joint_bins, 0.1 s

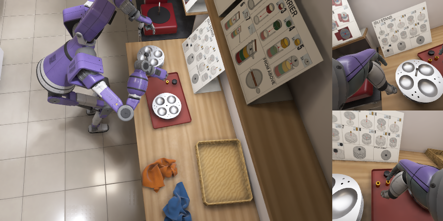R joints 87 54 -44 130 43 -93 92, 527 -175 83, 17 33 -93, 89 -46 0, 23, tips 15 20 125, 15 73 126, 6 44 75, -10 40 66. L joints 134 53 -76 130 73 -83 87, 483 93 185, 2 -27 -96, -100 -6 -1, 52, tips 15 -1 124, 15 -92 125, 6 -44 74, -10 -40 66. Torso joints 289. Base. Camera 245 -1101 1551, 16 41 -90, 97 -22 7

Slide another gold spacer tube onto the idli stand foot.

126 127 127 127 119 123 139 55 128 129 129 128 129 129 127 128 129 127 128 128 128 128 128 128 128 128 128 136 128 128 128 128 128 128 128 128 128 128 128 128 128 128 128 128
